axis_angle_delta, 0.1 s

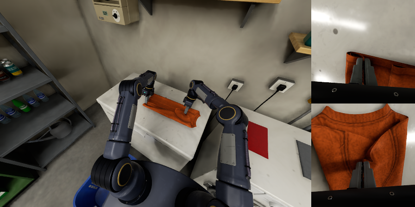R 590 -20 27, -29 6 -96, -94 19 29, 2. L 588 307 23, -34 7 -94, 92 -18 -35, 3. Base. Head 20 49. Camera 48 28 687, 62 23 -75, 34 -94 0

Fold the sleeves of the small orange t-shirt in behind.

right position: 0.2 0.0 0.1; rotation: -0.05 -0.85 -0.53 0.1; gripper: 0.0
left position: 0.0 0.0 0.1; gripper: 0.4
base: 0.0 0.0 0.0
